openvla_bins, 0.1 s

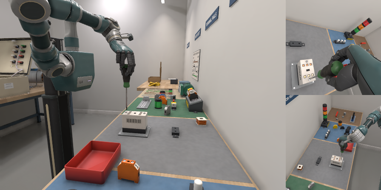R -73 -97 686, -1 99 16, 64 13 -76, 24, tips 15 27 124, 24 67 125, 6 66 125, -10 43 56, -22 42 51. Base. Camera 302, 0 -98 -19

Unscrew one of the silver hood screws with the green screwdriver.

128 128 128 128 170 137 25 128 128 128 128 128 128 128 128 128 128 128 128 128 128 128 128 128 128
